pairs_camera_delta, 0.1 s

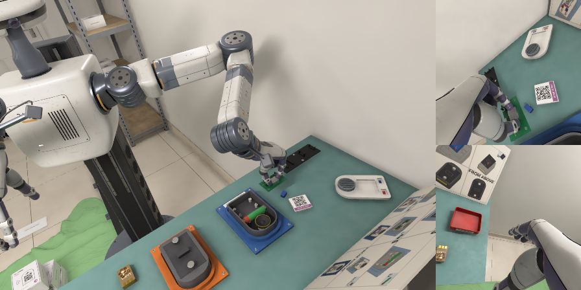R -381 140 540, 17 79 59, 15 57 -81, 96, tips 15 -12 123, 21 106 124, 4 106 125, -13 107 122, -28 104 102. L 157 90 772, 18 78 60, -82 45 -35, 9, tips 15 -28 125, 16 -60 126, 6 -45 63, -10 -42 56, -22 -41 51. Base. Camera 631, -17 -79 -59

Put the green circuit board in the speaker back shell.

R: position x=+0 y=+0 z=+0 | L: position x=-49 y=+24 z=-15 rotation rx=+0.2 ry=-0.5 rz=+0.2 grip=-9 thumb thumb_x=+2 thumb_y=-15 thumb_z=-4 index index_x=+3 index_y=+15 index_z=-5 middle middle_x=+0 middle_y=+0 middle_z=+0 ring ring_x=+0 ring_y=+0 ring_z=+0 little little_x=+0 little_y=+0 little_z=+0 | base forward=+0 left=+0 turn_left=+0.0
